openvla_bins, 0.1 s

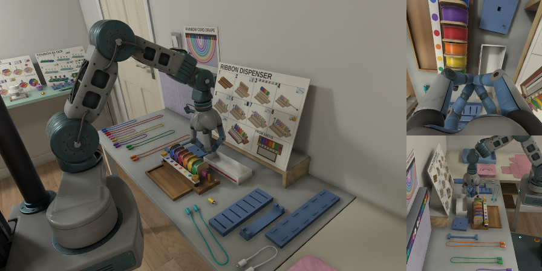R 23 49 966, 13 88 46, 99 -9 -11, 7, tips 0 -14 154, 10 0 153, 0 12 153, -11 0 153. Base. Camera 605, -9 -88 -46

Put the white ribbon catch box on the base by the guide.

132 135 136 128 129 131 32 128 128 128 130 128 129 128 129 129 127 128 128 128 128 128
